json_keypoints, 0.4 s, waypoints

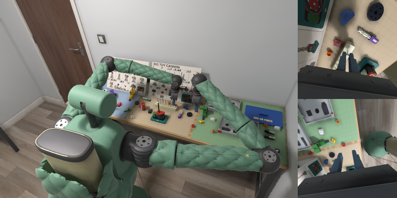R 514 -427 211, 0 0 -100, -100 9 0, 30. L 687 -221 71, -2 10 -99, -98 -17 1, 9. Camera -435 -554 1058, 71 34 -62, 36 -93 -10
{"right": {"points": [514.4, -426.8, 330.7, 539.0, -428.8, 210.7, 489.4, -424.5, 210.8]}, "left": {"points": [690.4, -233.3, 189.8, 673.0, -223.5, 70.6, 702.0, -218.4, 70.4]}}

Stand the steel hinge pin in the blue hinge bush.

{"right": {"points": [514.2, -426.5, 331.0, 538.9, -428.6, 211.0, 489.2, -424.3, 211.0]}, "left": {"points": [669.1, -224.2, 248.4, 656.6, -215.3, 129.0, 676.3, -211.0, 128.9]}}
